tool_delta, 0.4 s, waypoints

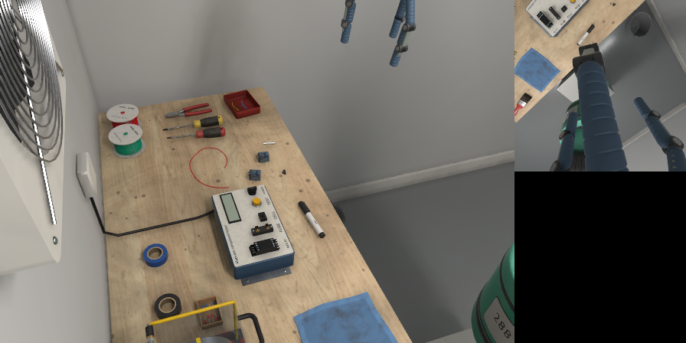R 241 409 810, -7 100 5, -31 -7 95, 115. Camera 951, 0 68 73, 100 0 0

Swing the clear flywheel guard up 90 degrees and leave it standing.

R547423580481522490489
